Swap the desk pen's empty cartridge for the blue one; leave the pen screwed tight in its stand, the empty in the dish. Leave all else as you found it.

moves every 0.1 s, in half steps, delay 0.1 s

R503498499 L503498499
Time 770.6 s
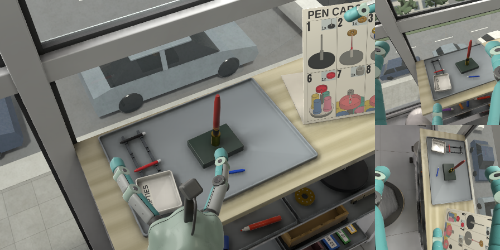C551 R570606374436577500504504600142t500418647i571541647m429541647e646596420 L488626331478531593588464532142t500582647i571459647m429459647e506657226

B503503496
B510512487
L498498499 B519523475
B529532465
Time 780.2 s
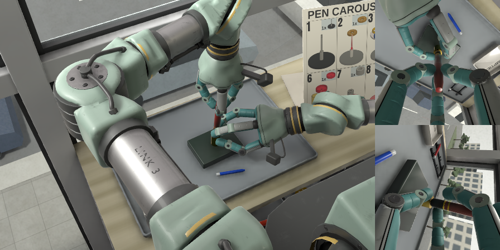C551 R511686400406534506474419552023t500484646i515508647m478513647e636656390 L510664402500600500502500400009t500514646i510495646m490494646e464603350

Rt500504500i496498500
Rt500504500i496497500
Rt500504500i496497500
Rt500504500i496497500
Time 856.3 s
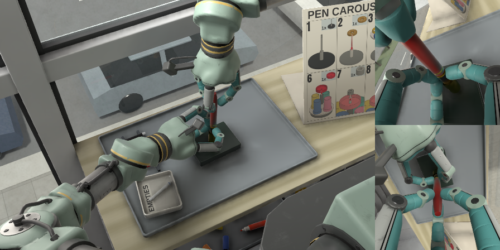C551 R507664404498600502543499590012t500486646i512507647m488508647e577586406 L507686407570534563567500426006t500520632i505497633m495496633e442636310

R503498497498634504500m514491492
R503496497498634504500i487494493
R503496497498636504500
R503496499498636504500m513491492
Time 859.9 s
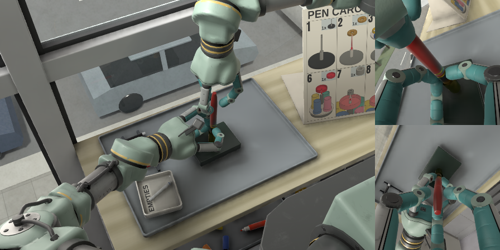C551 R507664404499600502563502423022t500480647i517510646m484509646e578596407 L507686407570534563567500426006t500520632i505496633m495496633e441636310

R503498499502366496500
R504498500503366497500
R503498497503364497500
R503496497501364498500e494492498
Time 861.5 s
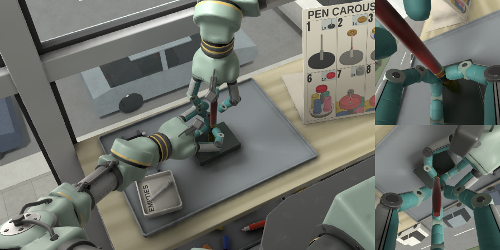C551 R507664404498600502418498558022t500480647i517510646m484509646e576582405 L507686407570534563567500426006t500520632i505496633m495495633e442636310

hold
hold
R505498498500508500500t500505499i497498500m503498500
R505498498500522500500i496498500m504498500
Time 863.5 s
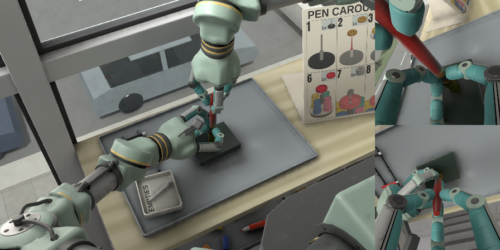C551 R507664404498600502587503451009t500487646i511506646m489507646e578594407 L507686407570534563567500426006t500520632i505496633m495495633e442636310

R503496499498636504500
R503496499498634504500
R503498499498634504500
R503498499498634504500
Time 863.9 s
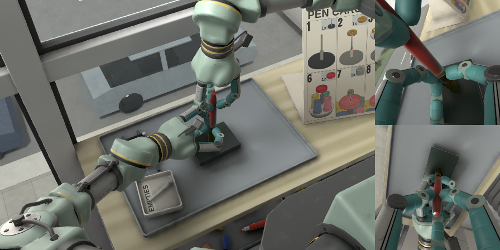C551 R507664404498600502518502402009t500487646i511506646m489507646e579598408 L507686407570534563567500426006t500520632i505496633m495495633e442636310

R503498499498636504500e497540497
R503496497497636503500
R503498499497636503500
R503496499498634504500
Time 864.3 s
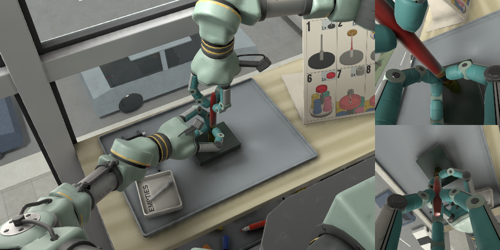C551 R507664404498600502436500423009t500487646i511506646m489507646e579605407 L507686407570534563567500426006t500520632i505496633m495495633e442636310

R503496499498634504500
R503498497498634504500
R503498499498636504500
R503498499498626504500t500508496i491495495m509494495
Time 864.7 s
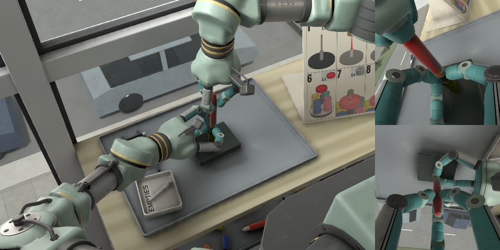C551 R507664404498600502400498500009t500487646i511506646m489507646e579611406 L507686407570534563567500426006t500520632i505496633m495495633e442636310

R503496499499578502500t500503499i497498499m503498499e493528491
R503496499500518500500t500499500i501500500m499500500
R503498499501450498500t500498500i502501500m498501500
R503498499501402498500t500497499i503502499m497502499
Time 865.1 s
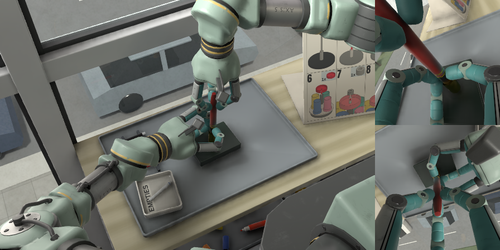C551 R507664404499600502408498539012t500486647i512507646m488507647e578616405 L507686407570534563567500426006t500520632i505496633m495495633e442636310

R503498499501376498500t500496500i503502500
R504496500503368499500m498502500
R504496500503368497500t500498500i502501500
R504496500503368497500t500499500m498501500
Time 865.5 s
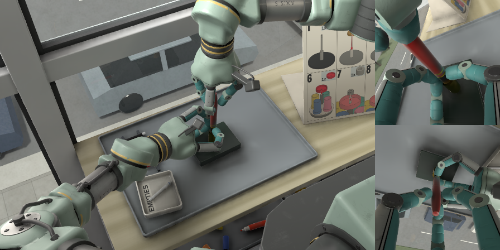C551 R507664404498600502407499463019t500482646i515508646m485509646e579610407 L507686407570534563567500426006t500520632i505496633m495495633e442636310

R503498497502368496500i502501500
R503498499502368496500
R503498499502368496500t500499500
R503498499501368498500
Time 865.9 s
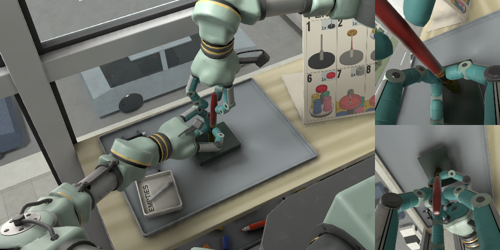C551 R507664404499600502467502405022t500481646i516509646m484510646e579603407 L507686407570534563567500426006t500520632i505496633m495495633e442636310

R503498497501366498500e500482500
R504496500503366499500
R503496499503368497500
R503496499503368497500
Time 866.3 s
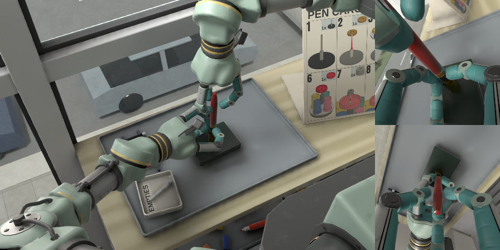C551 R507664404498600502551502414022t500480646i517509646m484510646e579598408 L507686407570534563567500426006t500520632i505496633m495495633e442636310

R503498497502368496500
R504498500501376498500
R503498499501416498500
R503496499502460501500
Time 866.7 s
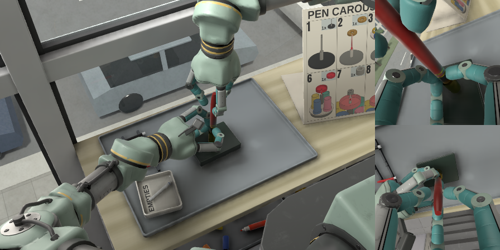C551 R507664404498600502598502478022t500480646i517509646m484510646e578593407 L507686407570534563567500426006t500520632i505496633m495495633e442636310

hold
hold
hold
R503498499500508500500t500504500i497498500m503498500
R503498499500522500500
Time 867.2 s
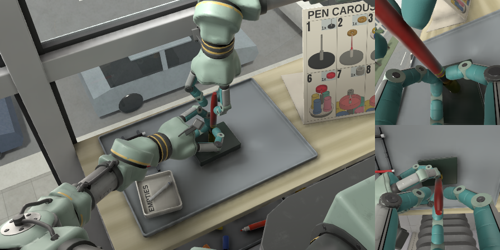C551 R507664404498600502599502488022t500480646i517509646m484510646e578592407 L507686407570534563567500426006t500520632i505496633m495495633e442636310

R503498499497562501500t500504500i497498500
R503498499497602503500t500504500i496498500m503498500
R504498500498628504500t500504500m503498500
R505498498498634504500t500504500i498500500m503498500e500534500
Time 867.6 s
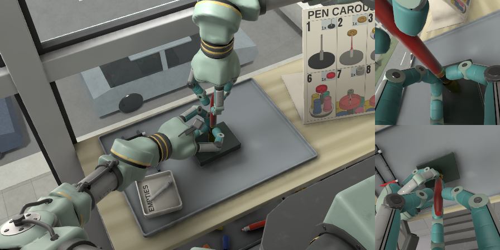C551 R507664404498600502589502454015t500485646i514507646m487508646e578594407 L507686407570534563567500426006t500520632i505496633m495495633e442636310

R503498497498636504500t500504500i501501500m499500500
R503498497497636503500t500502499i495498498m503498498
R503498499497636503500t500505497i490495495m508495495
R503498499497636503500t500509495i485492492m514491492
